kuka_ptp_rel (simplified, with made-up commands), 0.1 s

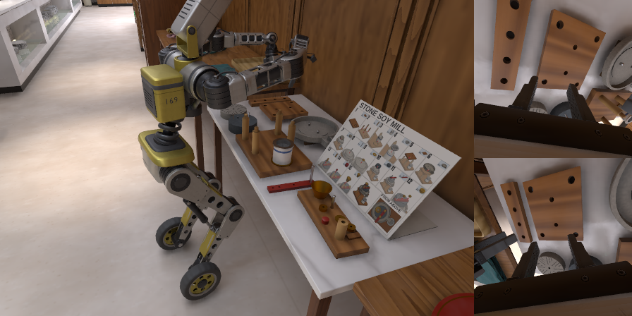R joints 99 4 -94 52 -70 77 56, 567 42 203, 6 34 -94, -16 -92 -35, 50. L joints 97 25 -102 45 -60 86 8, 593 188 160, -6 -33 -94, -16 -93 34, 50. Torso joints 316. Base. Camera -399 -1086 697, 43 72 -54, 86 -51 1

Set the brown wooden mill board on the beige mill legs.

L: PTP_REL {A1 -0.01, A2 0.08, A3 0.00, A4 0.01, A5 -0.01, A6 0.01, A7 -0.07}
SET_base({forward 0.6, left 0.0, turn_left -0.84})
